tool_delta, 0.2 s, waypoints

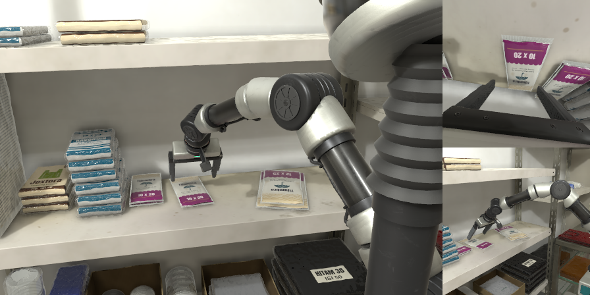R -95 447 1088, -13 77 63, -98 0 -20, 116. Camera 1602, -1 31 95, 100 2 0

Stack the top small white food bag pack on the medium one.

R496506495502500502500
